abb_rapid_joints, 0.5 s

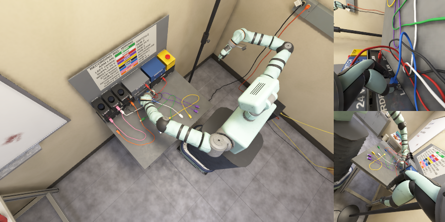R joints 74 106 -73 107 -61 73 91, 399 -368 237, 0 0 -100, 27 96 0, 13, tips 12 21 105, 13 57 105, 5 36 62. L joints 86 40 -113 54 -3 31 33, 663 148 43, 57 -6 -82, 8 100 -2, 5, tips 14 -26 104, 15 -50 106, 5 -38 52. Torso joints 266. Base. Camera 198 557 1304, 19 -29 -94, -74 -67 6
T_ROB_R: MoveAbsJ [73.7,105.9,-73.0,106.7,-61.1,73.5,90.8], vmax, fine, tool0;
T_ROB_R: g_MoveTo 12.8;
T_ROB_R: Set_thumb [12.1,21.4,104.6];
T_ROB_R: Set_index [12.8,57.2,105.4];
T_ROB_R: Set_middle [5.4,36.3,62.4];
T_ROB_L: MoveAbsJ [86.1,39.9,-112.7,54.5,-2.9,31.1,33.5], vmax, fine, tool0;
T_ROB_L: g_MoveTo 5.2;
T_ROB_L: Set_thumb [13.8,-26.1,104.1];
T_ROB_L: Set_index [14.6,-49.8,105.6];
T_ROB_L: Set_middle [5.0,-38.1,52.3];
Set_torso [265.9];
Set_base [0.0,0.0,0.0];

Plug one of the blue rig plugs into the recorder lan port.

T_ROB_R: MoveAbsJ [73.8,105.3,-73.0,106.2,-61.4,73.7,91.0], vmax, fine, tool0;
T_ROB_R: g_MoveTo 13.0;
T_ROB_R: Set_thumb [12.2,21.1,104.7];
T_ROB_R: Set_index [12.7,57.7,105.4];
T_ROB_R: Set_middle [5.4,36.6,62.2];
T_ROB_L: MoveAbsJ [84.6,35.1,-113.0,43.4,-4.4,38.2,32.2], vmax, fine, tool0;
T_ROB_L: g_MoveTo 0.0;
T_ROB_L: Set_thumb [17.4,-62.2,85.1];
T_ROB_L: Set_index [21.1,-15.5,83.4];
T_ROB_L: Set_middle [5.0,-38.1,53.3];
Set_base [0.1,-0.1,0.0];
